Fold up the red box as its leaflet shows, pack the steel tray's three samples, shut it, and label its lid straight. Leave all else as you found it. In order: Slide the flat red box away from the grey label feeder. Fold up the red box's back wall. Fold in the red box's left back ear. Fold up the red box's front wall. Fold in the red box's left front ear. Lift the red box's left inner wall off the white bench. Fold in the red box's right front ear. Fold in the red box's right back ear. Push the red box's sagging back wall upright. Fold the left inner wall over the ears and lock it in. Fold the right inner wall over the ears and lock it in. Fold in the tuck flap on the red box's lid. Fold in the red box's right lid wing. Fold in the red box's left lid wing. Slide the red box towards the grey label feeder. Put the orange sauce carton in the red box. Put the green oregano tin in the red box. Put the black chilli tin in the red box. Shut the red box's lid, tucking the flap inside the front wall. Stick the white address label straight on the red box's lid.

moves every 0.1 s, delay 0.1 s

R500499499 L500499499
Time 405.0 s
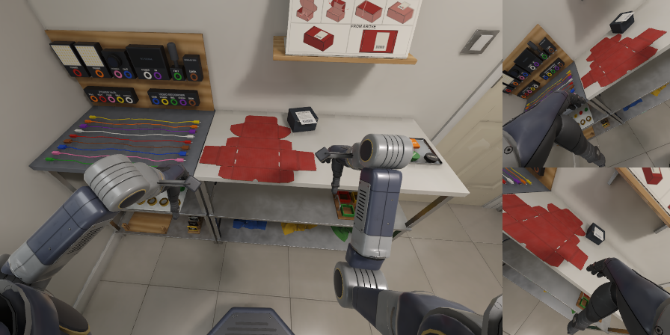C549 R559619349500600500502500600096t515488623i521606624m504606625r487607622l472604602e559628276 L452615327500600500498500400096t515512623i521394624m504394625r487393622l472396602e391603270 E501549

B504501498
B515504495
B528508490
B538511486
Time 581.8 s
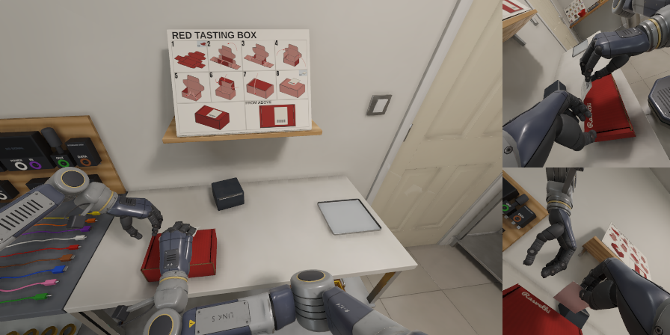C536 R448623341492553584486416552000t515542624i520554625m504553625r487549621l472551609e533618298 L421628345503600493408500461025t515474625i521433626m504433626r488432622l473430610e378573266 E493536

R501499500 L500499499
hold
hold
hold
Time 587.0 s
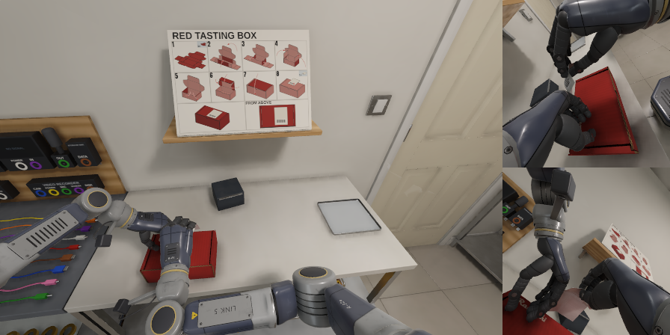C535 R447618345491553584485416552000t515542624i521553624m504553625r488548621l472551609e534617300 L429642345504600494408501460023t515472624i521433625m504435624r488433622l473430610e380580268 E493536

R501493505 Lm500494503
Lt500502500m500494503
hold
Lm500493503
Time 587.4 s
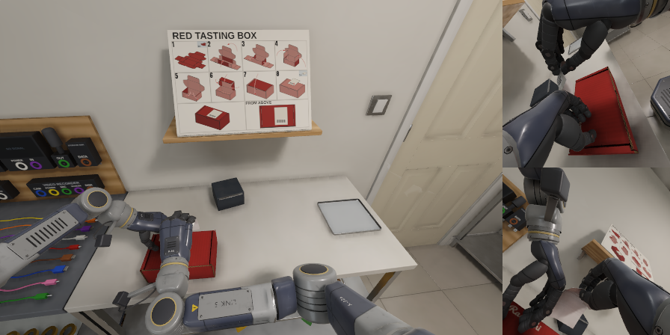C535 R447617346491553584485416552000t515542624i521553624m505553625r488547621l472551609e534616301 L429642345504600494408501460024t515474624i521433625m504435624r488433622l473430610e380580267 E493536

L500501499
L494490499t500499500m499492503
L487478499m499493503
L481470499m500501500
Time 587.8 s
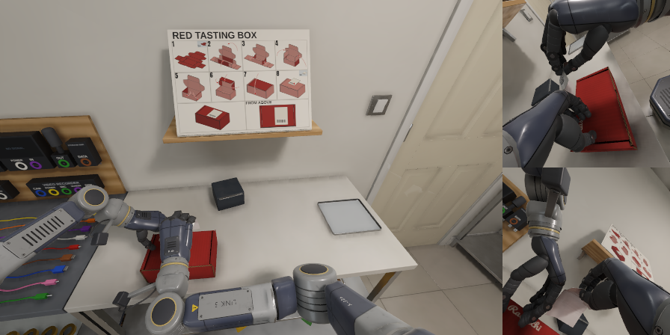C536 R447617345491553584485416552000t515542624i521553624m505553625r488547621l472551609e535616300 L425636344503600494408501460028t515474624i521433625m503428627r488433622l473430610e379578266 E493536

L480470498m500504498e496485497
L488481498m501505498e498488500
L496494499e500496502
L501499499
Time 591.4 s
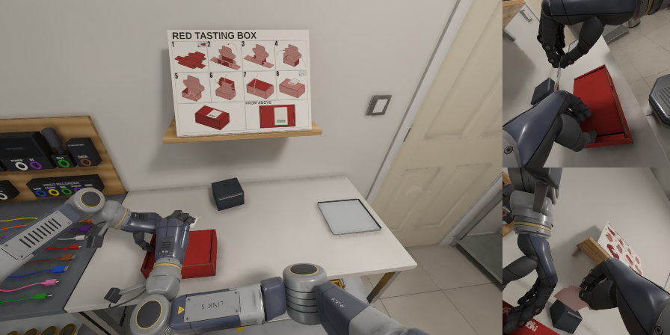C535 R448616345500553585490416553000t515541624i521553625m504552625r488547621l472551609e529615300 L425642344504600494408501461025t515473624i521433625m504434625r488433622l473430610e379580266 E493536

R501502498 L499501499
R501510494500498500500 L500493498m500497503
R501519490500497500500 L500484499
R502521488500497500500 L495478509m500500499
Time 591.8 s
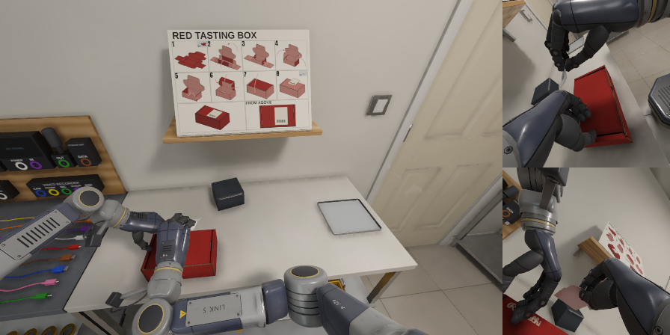C536 R448620343498553585489416552000t515541624i521553625m504552625r488547621l472551609e530617298 L425639343504600494408501461026t515473624i521433625m504431628r488433622l473430610e379579265 E493536

R503518489500497500500 L489479519500499501500
R502514494 L488481522m500502498
R501511498 L489482521500499500500e509490520
L494488512e506493513
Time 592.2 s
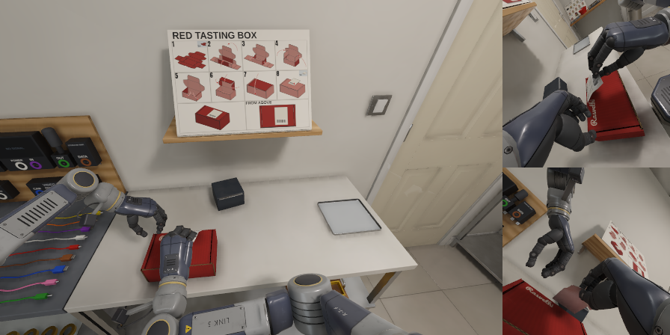C536 R448627340495553585487416552000t515541624i521553625m504552625r488547621l472551609e532619296 L420631353503600494408500460025t515473624i521433625m504433626r488433622l473430610e382574273 E493536

R501501499 L498495503e502496504
hold
hold
hold
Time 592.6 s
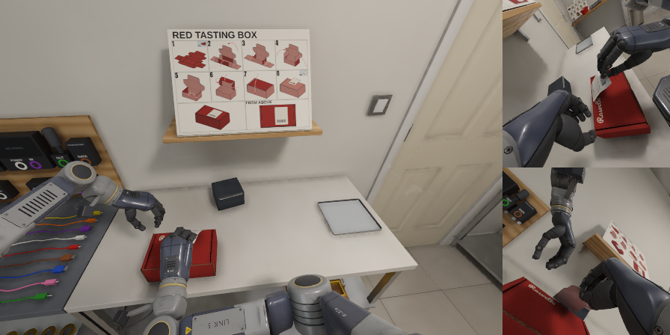C536 R448628340495553585487416552000t515541624i521553625m504552625r488547621l472551609e532620296 L419629354503600494409501460025t515473624i521433625m504433625r488433622l473430610e382573273 E493536

L502500499
R500500499
R499501497
R499503496
R501505498
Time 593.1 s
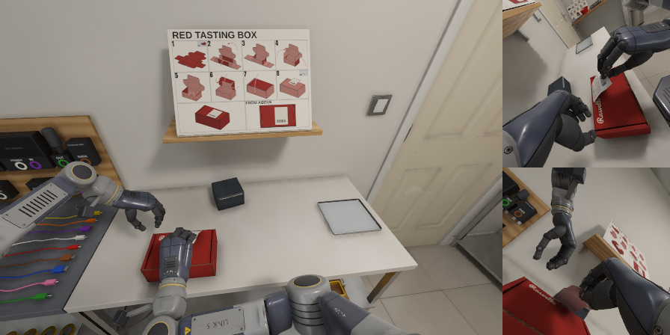C536 R447629340495553585487416552000t515541624i521553625m504552625r488547621l472551609e531620295 L419630354503600494409500459025t515473624i521433625m504433625r488433622l473430610e382573273 E493536

R502508497 L501499499
R502511492
R502513489
R503514490e499502496
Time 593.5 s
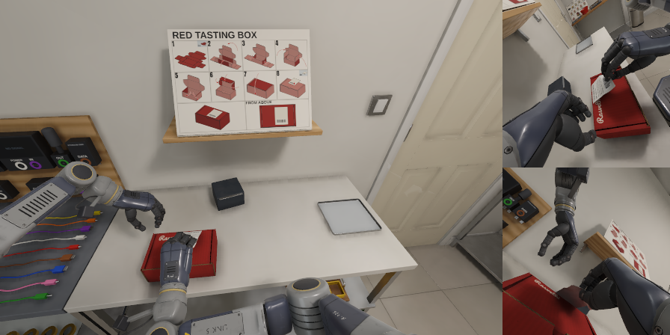C536 R448633337495553585487416552000t515541624i521553625m504552625r488547621l472551609e531621293 L419630354503600494409501459025t515473624i521433625m504433625r488433622l473430610e382573273 E493536

R503515491e499502497
R503515492
R502511494
hold
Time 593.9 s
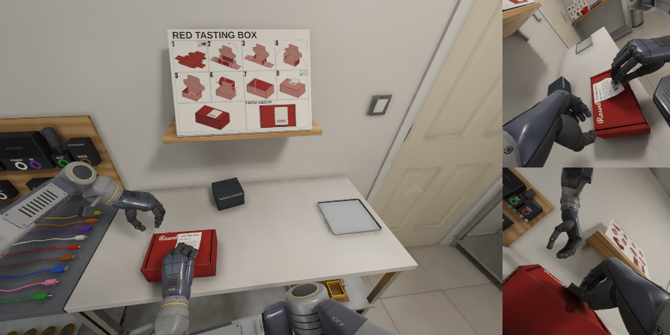C536 R448640334495553585487416552000t515541624i521553625m504552625r488547621l472551609e531623292 L419630354503600494409501459025t515473624i521433625m504433625r488433622l473430610e382573273 E493536

hold
hold
Rt500505498i500497499m500498499 L522503495
R502499499t499500500i500499500m500499500 L544507492
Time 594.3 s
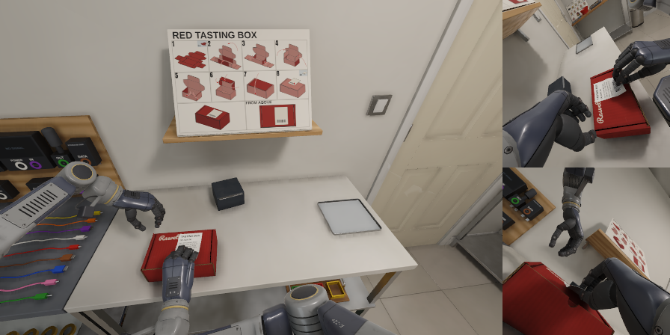C536 R448640334495553585487416552000t515541624i521553625m504552625r487547621l472551609e531623291 L420630353503600494409500459025t515473624i521433625m504433625r488433622l473430610e382574273 E493536

Rt500498500i500502500m500502500r500502500l500502500 L553507490e503501504
Rt500497500i500503500m500503500r500503500l500503500 L552506490e505499508
R502499500t500496500i500505500m500505500r500505500l500505500 L544515493e508506511
Rt500492500i500507500m500507500r500507500l500508500 L534525497e510512512
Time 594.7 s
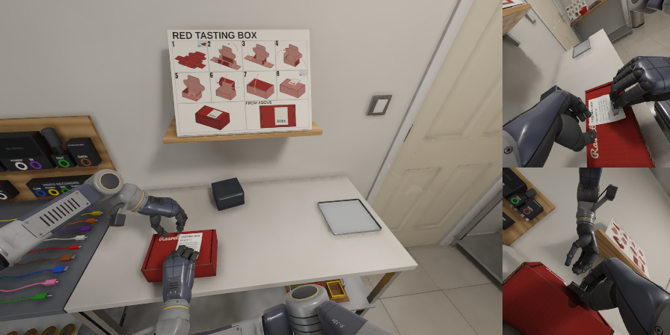C536 R449640334495553585487416552001t516539624i521555625m504554625r488549621l472553609e531623291 L442634350503600494409500460025t515473624i521433625m504433625r488433622l473430610e384575276 E493536

Rt499492500m500506500r500512501 L519525499
Rt499493500r500509501l500508500 L505520499
Rt499495500i500502501m500502501r500507501 L499510499
L498509498m500498502
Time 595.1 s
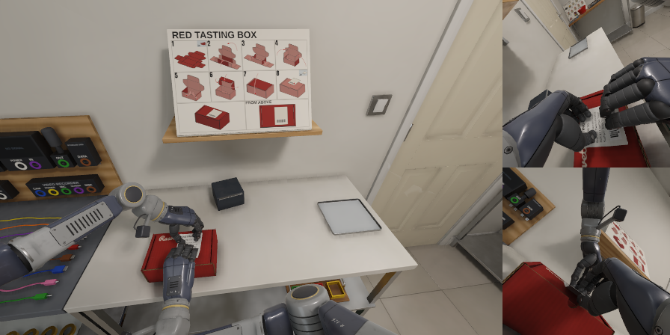C535 R449640335496553585487416552016t516530624i521561625m504561625r487561622l472562609e531623292 L449642350504600494409501459025t515474624i521433625m504435624r488433622l473430610e386579278 E493536

Rr500501500 Lt500497500i500501500m500499501
Lt500493499i500503500m500500501
R501499498t498500500 Lt500490498i500504499
R501498493 Lm500501501
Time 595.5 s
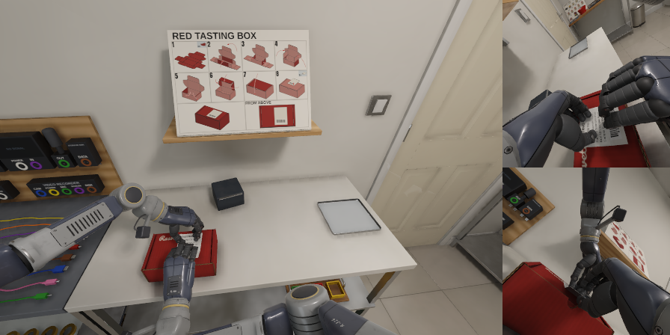C535 R449640335495553585487416552017t515529624i521562626m504562626r487562622l472564609e531623292 L449642350503600495409501460022t515471624i521436625m504434624r488433622l473430610e386579279 E493536

R501498488 Lt500494499
R501497483500500501500t498501500 Lt500499500
R501496476500500502500 Lt499501500i500498501m500498502r500506500l500506500
R501499463499502505500t498502500 Lt497502501r500499500l500500499
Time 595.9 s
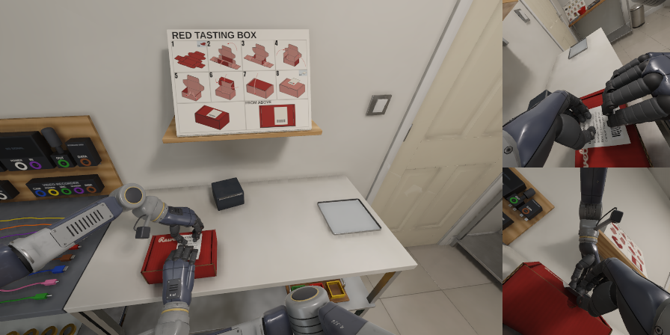C536 R449639331496553585488415552017t515530625i521562626m504562626r487562622l472564609e530624290 L449642350504600494409501460013t518467623i521438624m504438623r488433621l473431610e386579278 E493536

R503502459499504507500t500501500 Lt497504501i500497501r500499500
R502503475500503505500t501501500 Lm500495502l500497500
R501501493 Lt498505501i500497501
hold
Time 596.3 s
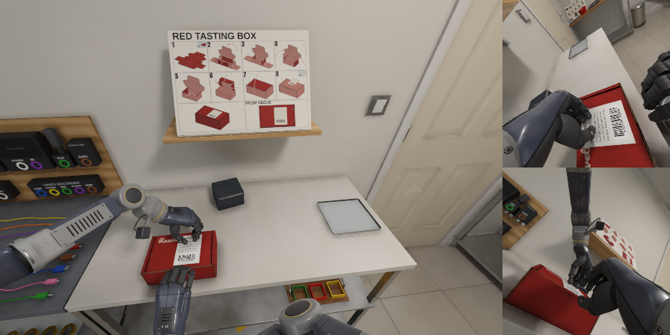C535 R450640318495553585497415553016t514531625i521562626m504562626r487562622l472564609e527626286 L449642351504600495409502459014t517466623i521437624m504438623r487433622l473431609e386580279 E493536

Lt498506501i500496501
hold
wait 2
R500500501
Lt498504501i500497501
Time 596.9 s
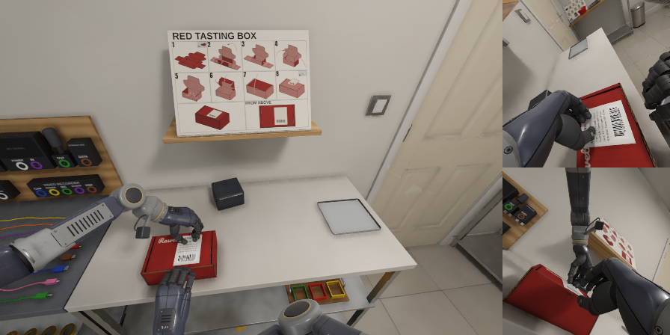C535 R449640318495553585497415553015t515531625i521562626m504562626r487562622l472564609e527626286 L449642350504600494409501459015t517468623i521437624m505438623r487433622l473431609e386580279 E493536

Lt498503501
hold
Lt499502501
R504510499500499500500 L498507500
R508527499500495500500 L498506500
R508530504500494500500 L499504500
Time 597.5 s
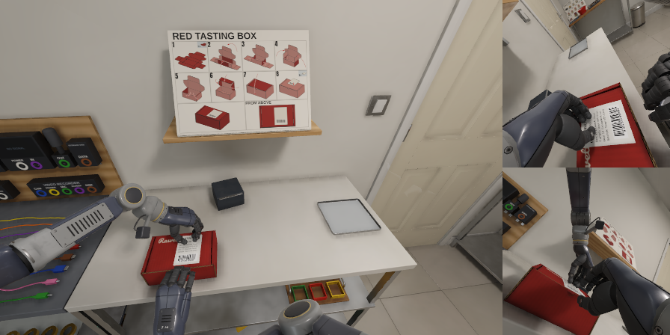C535 R450643318493553585495415553015t515531625i521562626m504562626r487562622l472564609e530628285 L449642350504600494409501460015t517467623i521437624m505437623r487433622l473431609e386579279 E493536

R504518512 L499503500t498504501
R500506512 L499502495
R499501506 L500503486i500497501
L502503478499499501500t499503501
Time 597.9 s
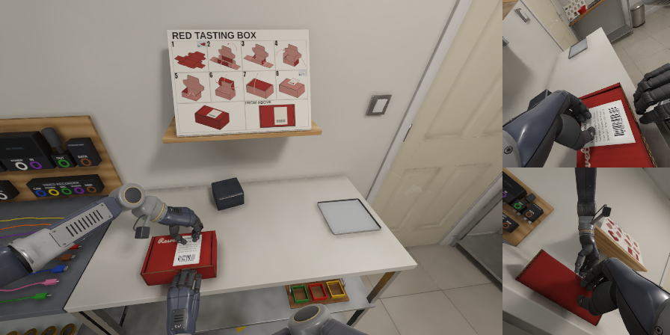C536 R451650321490553584493415553015t515531625i521562626m504562626r487562622l472564609e532628284 L449642348504600495409501459018t514469623i521435625m504436623r487433622l473431609e385579276 E493536

R501499498 L503504474t501503501e491496487
L503504474e491497486
L503504475499500500500e492500486
L503503476499499500500e492500485
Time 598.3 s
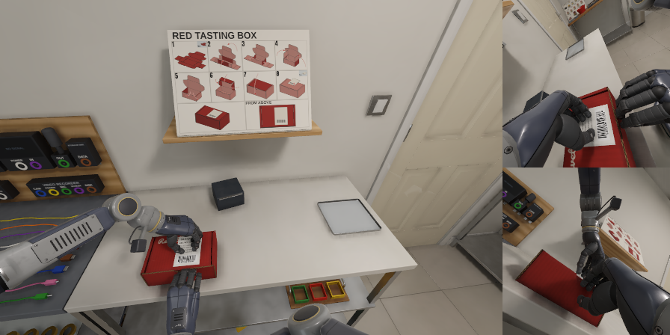C535 R451650322490553584493415553015t515531625i521562626m504562626r487562622l472564609e532628284 L450642338503600494409501458021t514471624i521434625m504435624r487433622l473431609e381578270 E493536

L503503476e493499486
L502503481e495499490
Le498500496
hold
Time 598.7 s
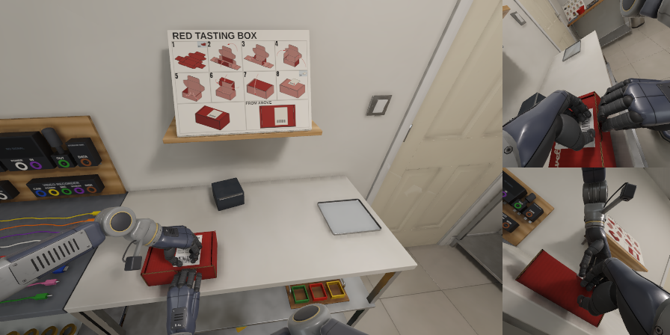C535 R451650322490553584493415553015t515531625i521562626m504562626r487562622l472564609e532628284 L451643331503600494410501457021t514471624i521434625m504435624r487433622l473431609e379577266 E493536

Lt501502500
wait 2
Lt500499500
R501499498 Lt500496500i500502500m500499502
Lt500495499m500500501
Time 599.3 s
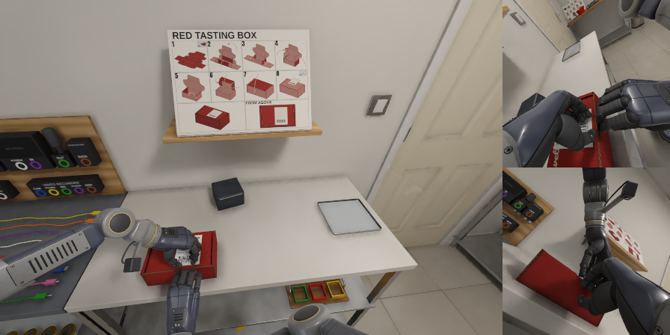C535 R451650321490553584493415553015t515531625i521562626m504562626r487562622l472564609e532628284 L451643331504600494410501457020t515470624i521435625m504435624r487433622l473431609e379577266 E493536

hold
Lt500504501i500498501m500498502
Li500497500m500497502
hold
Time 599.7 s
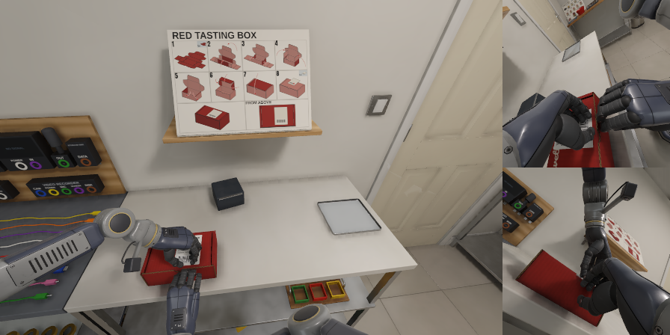C535 R451650321490553584493415553015t515531625i521562626m504562626r487562622l472564609e532628284 L451643331504600494410501457020t515471624i521435625m504435624r487433622l473431609e379577266 E493536

Lm499496502
Lt500503500
L501499499500500500500m499495502
Lt500503500m500495503
Lt500501500
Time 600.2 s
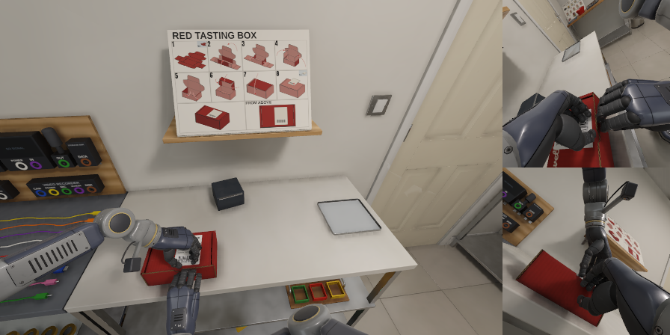C535 R451650321490553584493415553015t515531625i521562626m504562626r487562622l472564609e532628284 L451642331504600494410501457026t515474624i521433625m504433625r487433622l473431609e379577265 E493536

Lm500496502
Lt500499500m500496502
L500502499
L500504499499500501500
hold
R501500499 L500504499
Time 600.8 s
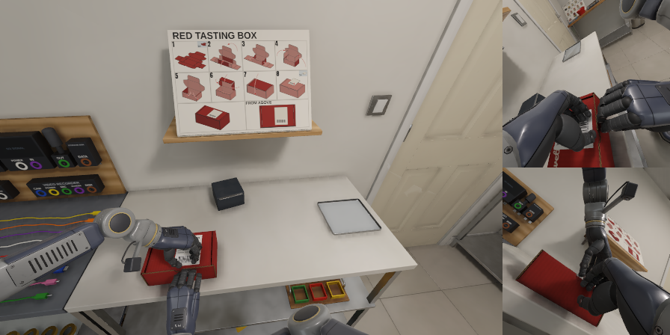C535 R451650321490553584493415553015t515531625i521562626m504562626r487562622l472564609e532628284 L451642331504600494410501457025t515473624i521433625m504434625r487433622l473431609e379577266 E493536

Lm500495502
L501500500500500500500
R501499500
R501499500 L501500499
Lm500495502
hold
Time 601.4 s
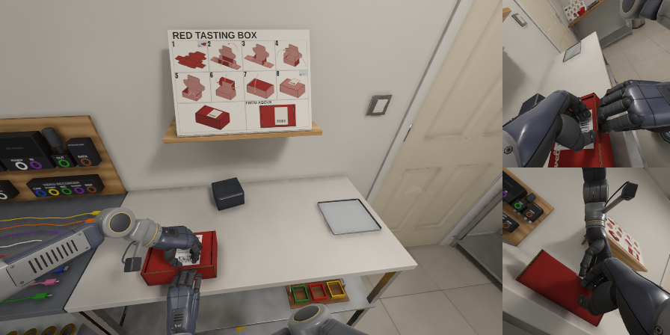C535 R451650321490553584493415553015t515531625i521562626m504562626r487562622l472564609e532628284 L452642331504600495410501457025t515473624i521433625m504433626r487433622l473431609e379577265 E493536

L500501499
L499504498499500501500
L499505497
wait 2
R510491486499499500500t500494500i500507500m500507500r500507500l500507500 L498489498t500508500i500492500m500487501r500492500l500492500
